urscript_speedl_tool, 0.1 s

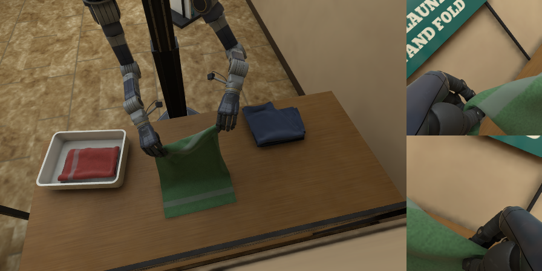R -187 850 413, 42 85 -32, 18 -42 -89, 0, tips 15 38 125, 23 54 127, 5 53 128, -12 47 121, -27 49 109. L 65 746 478, -9 90 -42, 29 42 86, 0, tips 24 -57 121, 21 -74 125, 5 -47 125, -13 -56 122, -28 -58 109. Base. Camera 1079, -1 86 50, 100 1 0

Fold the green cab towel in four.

speedl(in_tool([0.000, 0.000, 0.000, 0.00, 0.00, 0.00]), a=5) # right
rq_move(255) # right
set_thumb([0.000, 0.000, 0.000]) # right
set_index([0.000, 0.000, 0.000]) # right
set_middle([0.000, 0.000, 0.000]) # right
set_ring([0.000, 0.000, 0.000]) # right
set_little([0.000, 0.000, 0.000]) # right
speedl(in_tool([0.000, 0.000, 0.000, 0.00, 0.00, 0.00]), a=5) # left
rq_move(255) # left
set_thumb([0.000, 0.000, 0.000]) # left
set_index([0.000, 0.000, 0.000]) # left
set_middle([0.000, 0.000, 0.000]) # left
set_ring([0.000, 0.000, 0.000]) # left
set_little([0.000, 0.000, 0.000]) # left
set_base([0.000, 0.000, 0.00])
